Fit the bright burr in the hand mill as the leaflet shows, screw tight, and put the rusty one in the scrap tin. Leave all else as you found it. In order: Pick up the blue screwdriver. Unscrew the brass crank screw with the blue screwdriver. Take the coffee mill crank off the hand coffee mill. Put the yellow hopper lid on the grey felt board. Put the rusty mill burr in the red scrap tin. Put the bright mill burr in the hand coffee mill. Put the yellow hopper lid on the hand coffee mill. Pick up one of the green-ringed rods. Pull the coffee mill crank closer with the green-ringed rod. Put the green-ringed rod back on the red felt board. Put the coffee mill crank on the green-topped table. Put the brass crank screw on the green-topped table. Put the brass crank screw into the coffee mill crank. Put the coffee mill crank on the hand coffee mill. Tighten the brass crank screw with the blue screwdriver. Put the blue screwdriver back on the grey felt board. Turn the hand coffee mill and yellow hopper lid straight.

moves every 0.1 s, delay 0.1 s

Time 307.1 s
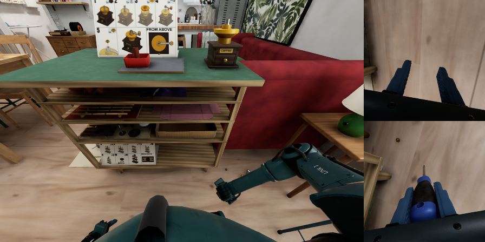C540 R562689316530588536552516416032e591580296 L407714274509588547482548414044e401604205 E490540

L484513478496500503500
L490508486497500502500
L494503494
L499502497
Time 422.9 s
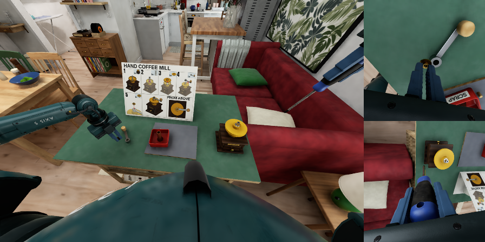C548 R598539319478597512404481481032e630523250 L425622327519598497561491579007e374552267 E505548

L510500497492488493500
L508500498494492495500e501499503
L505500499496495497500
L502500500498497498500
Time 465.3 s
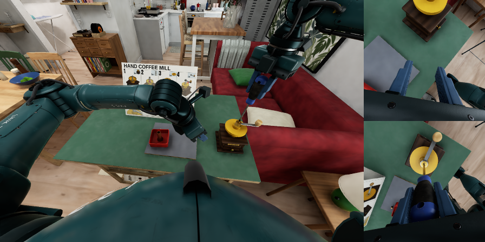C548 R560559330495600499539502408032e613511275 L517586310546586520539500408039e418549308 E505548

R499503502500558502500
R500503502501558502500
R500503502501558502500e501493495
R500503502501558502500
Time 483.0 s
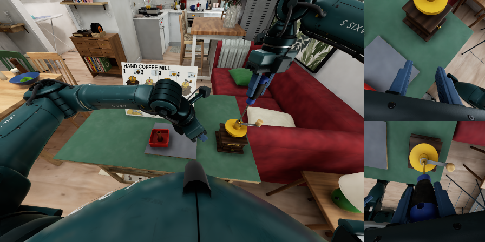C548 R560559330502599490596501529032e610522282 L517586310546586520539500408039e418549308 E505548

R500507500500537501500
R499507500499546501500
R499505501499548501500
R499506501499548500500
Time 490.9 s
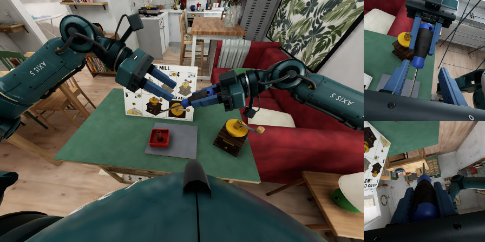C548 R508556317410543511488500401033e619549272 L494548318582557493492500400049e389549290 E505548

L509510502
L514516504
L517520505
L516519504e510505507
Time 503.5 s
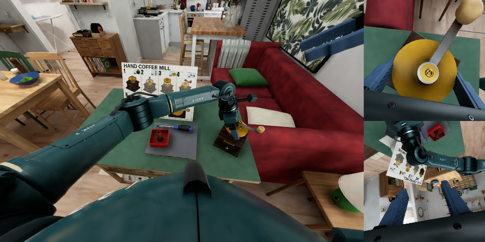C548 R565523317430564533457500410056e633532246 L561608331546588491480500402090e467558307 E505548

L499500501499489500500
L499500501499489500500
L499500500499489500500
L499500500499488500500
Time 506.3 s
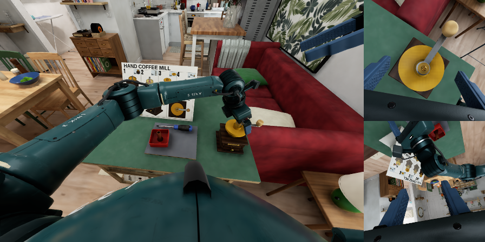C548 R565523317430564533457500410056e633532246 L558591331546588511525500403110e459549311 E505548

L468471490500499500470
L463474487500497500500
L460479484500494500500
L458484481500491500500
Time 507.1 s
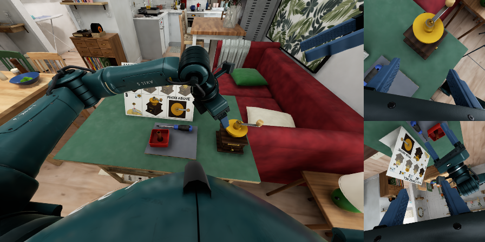C548 R565523317430564533457500410056e633532246 L527574317544587521544500410080e427543312 E505548

L464494482499489500500
L474496487499492500500
L484498492500495500500
L493500496500497500500
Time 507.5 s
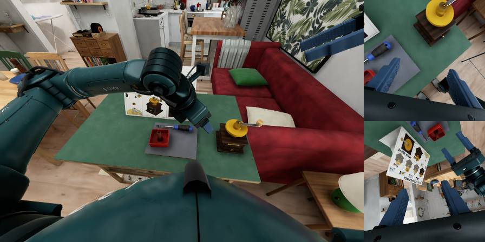C548 R565523317430564533457500410056e633532246 L513571310542587527556499417080e419542309 E505548

hold
hold
L500500500
hold
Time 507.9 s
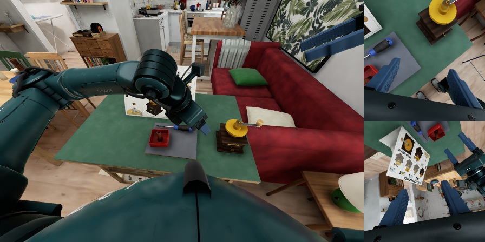C548 R565523317430564533457500410056e633532246 L512571310541587528557499418080e418542309 E505548

hold
hold
hold
hold
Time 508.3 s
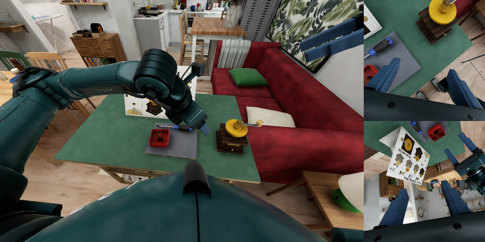C548 R565523317430564533457500410056e633532246 L512571310541587528557499418080e418541309 E505548

hold
hold
hold
hold
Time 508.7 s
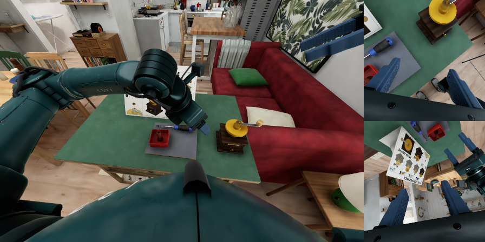C548 R565523317430564533457500410056e633532246 L512571310541587528557499418080e418541309 E505548

done
